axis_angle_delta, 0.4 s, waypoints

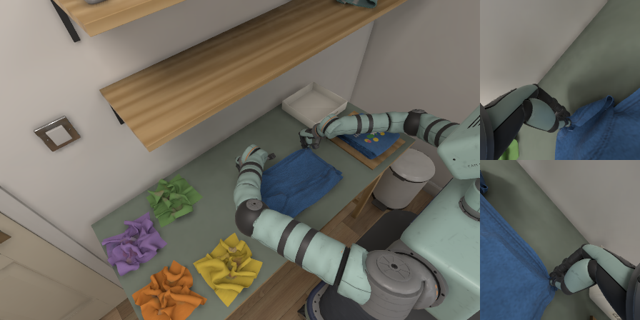R 600 -151 812, -2 0 -100, 100 0 -2, 0, tips 12 32 103, 18 39 104, 3 37 104. L 660 136 821, -7 0 -100, -100 1 7, 0, tips 12 -31 105, 18 -41 105, 4 -42 106. Base. Camera 127 509 1720, 52 -35 -78, -63 -78 -7

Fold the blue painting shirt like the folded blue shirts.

right position: -0.2 0.0 0.2; rotation: 0.02 -1.00 -0.02 0.5; thumb: 0.5 3.2 -1.8; index: -0.4 -2.2 -1.4; middle: 0.2 -1.1 -0.7
left position: -0.3 0.0 0.5; rotation: -0.41 -0.91 -0.05 0.5; thumb: 0.6 -3.7 -2.1; index: -0.4 2.4 -1.4; middle: 0.1 1.5 -0.9
base: 0.0 0.0 0.0
